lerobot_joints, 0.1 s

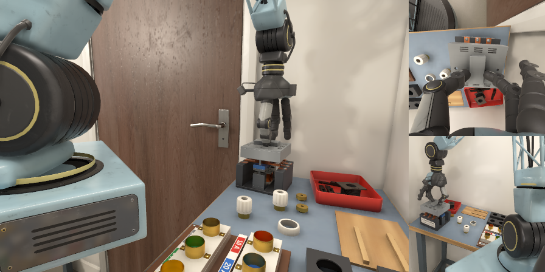R joints 28 21 40 119 -18 46 -3, 600 50 150, 1 0 -100, 91 42 1, 27, tips 0 -26 175, 30 99 175, 0 24 177, -30 94 177. Torso joints 480. Camera 88 -397 264, 53 83 -17, 84 -54 0
{"j1.pos": 28.4, "j2.pos": 20.9, "j3.pos": 39.8, "j4.pos": 118.6, "j5.pos": -18.3, "j6.pos": 46.2, "j7.pos": -2.9, "grip.pos": 18, "thumb_x.pos": 0.0, "thumb_y.pos": -26.1, "thumb_z.pos": 174.9, "index_x.pos": 30.3, "index_y.pos": 98.7, "index_z.pos": 175.1, "middle_x.pos": 0.0, "middle_y.pos": 24.3, "middle_z.pos": 177.2, "ring_x.pos": -30.3, "ring_y.pos": 94.3, "ring_z.pos": 176.7, "t1.pos": 479.5}

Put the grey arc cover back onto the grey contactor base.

{"j1.pos": 28.6, "j2.pos": 21.0, "j3.pos": 39.7, "j4.pos": 119.2, "j5.pos": -18.2, "j6.pos": 45.0, "j7.pos": -3.0, "grip.pos": 8, "thumb_x.pos": 0.0, "thumb_y.pos": -4.2, "thumb_z.pos": 166.0, "index_x.pos": 30.3, "index_y.pos": 98.6, "index_z.pos": 175.1, "middle_x.pos": 0.0, "middle_y.pos": -9.7, "middle_z.pos": 161.5, "ring_x.pos": -30.3, "ring_y.pos": 94.2, "ring_z.pos": 176.8, "t1.pos": 479.6}
